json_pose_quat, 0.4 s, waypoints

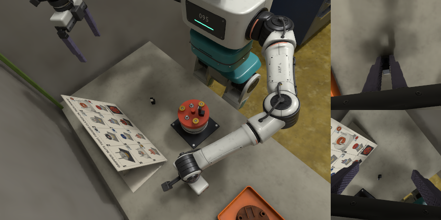R 541 -225 362, 0 0 -100, -82 -58 0, 128. L 582 349 18, 0 0 -100, -5 -100 0, 18. Base. Camera 654 481 866, -22 -47 -86, -74 65 -16
{"right": {"position": [0.541, -0.225, 0.362], "rotation": [0.001, -0.888, 0.461, 0.001], "gripper": 0.128}, "left": {"position": [0.582, 0.349, 0.018], "rotation": [0.000, 1.000, -0.023, -0.001], "gripper": 0.018}, "base": [0.000, 0.000, 0.000]}

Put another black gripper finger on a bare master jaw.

{"left": {"position": [0.515, 0.273, 0.122], "rotation": [0.000, 1.000, -0.022, -0.001], "gripper": 0.000}}
